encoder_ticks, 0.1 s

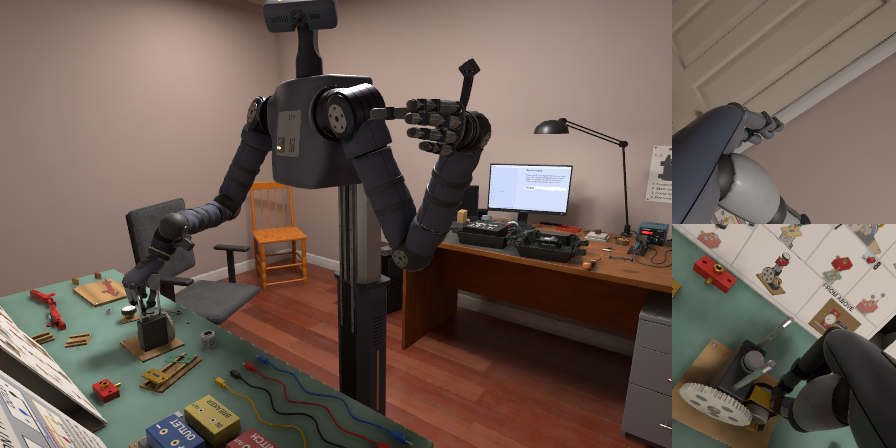R joints 18 26 -46 102 9 -64 37, 494 -100 936, 0 0 -100, 97 23 0, 0, tips 14 41 124, 17 50 125, 6 45 63, -10 42 56, -22 42 51. L joints -14 15 99 137 86 -71 67, 237 534 1397, 95 -29 8, -29 -96 -1, 96, tips 15 12 123, 21 -106 124, 4 -106 125, -13 -107 122, -28 -104 102. Torso joints 906. Base. Camera 637 977 1383, -54 -81 -23, -83 56 -2
2249,2347,1522,3206,2156,1319,2471,0,14,41,124,17,50,125,6,45,63,-10,42,56,-22,42,51,1890,2214,3171,3607,3029,1245,2812,96,15,12,123,21,-106,124,4,-106,125,-13,-107,122,-28,-104,102,906,0,0,2048

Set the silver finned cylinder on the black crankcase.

2253,2354,1527,3218,2166,1308,2467,0,15,37,124,16,56,125,6,44,70,-10,41,60,-21,41,56,1890,2214,3170,3607,3029,1245,2812,96,15,12,123,21,-106,124,4,-106,125,-13,-107,122,-28,-104,102,906,0,0,2048
